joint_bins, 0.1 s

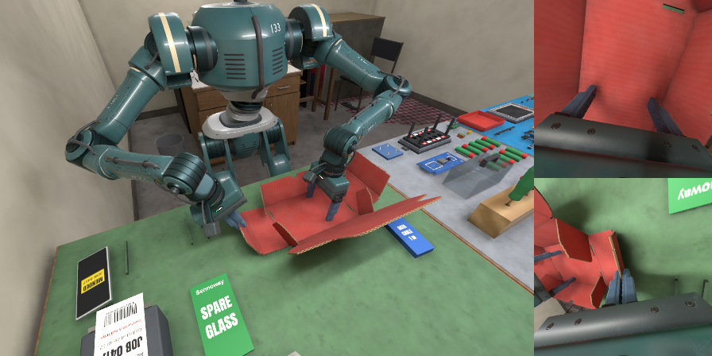R joints 38 49 -44 107 79 -83 41, 424 -185 867, 0 42 -91, 1 -91 -42, 2. L joints 65 29 -86 100 69 -78 -20, 419 60 818, 0 -13 -99, -100 0 0, 90. Torso joints 399. Base. Camera 797 -278 1330, -70 32 -64, 42 91 -1

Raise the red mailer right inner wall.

140 119 121 130 121 113 139 1 128 128 128 128 128 128 128 209 128 128 128 128
